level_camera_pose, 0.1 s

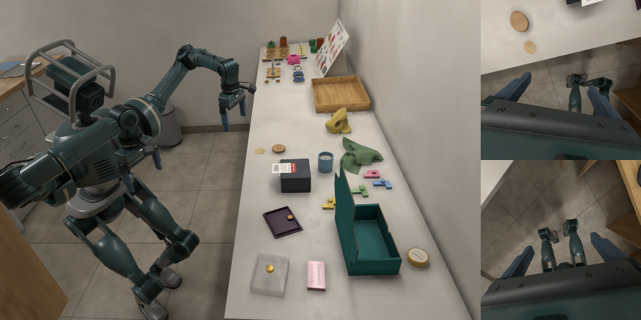R -362 606 804, 0 100 0, -52 0 -85, 110. L -89 624 1142, 0 100 0, -52 0 -85, 110. Base. Camera 851, -6 58 81, 99 11 0
R410652451500600500448500415110 L478656536500600500448500415110 B500500500

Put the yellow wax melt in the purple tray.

B547527466
